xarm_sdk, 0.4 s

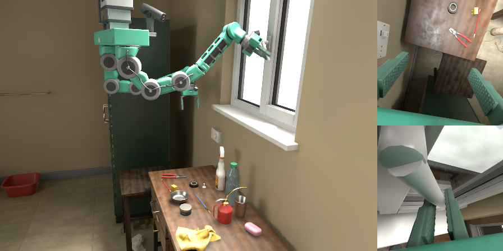R 657 -569 842, 66 -54 -52, -11 -76 65, 16. L 477 -27 473, -4 -20 -98, -99 15 1, 104. Base. Camera -392 -1670 875, 45 85 -28, 89 -46 3
right.set_servo_cartesian([657.5, -569.4, 841.9, 129.0, -33.7, 26.3])
right.set_gripper_position(133)
left.set_servo_cartesian([476.8, -26.5, 473.1, 179.3, -12.0, -98.6])
left.set_gripper_position(850)
base.move(0.0, 0.0, 0.0)

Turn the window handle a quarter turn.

right.set_servo_cartesian([652.1, -597.0, 882.4, 110.5, -21.1, 33.8])
right.set_gripper_position(3)
left.set_servo_cartesian([478.2, -29.4, 473.8, 179.4, -12.2, -98.6])
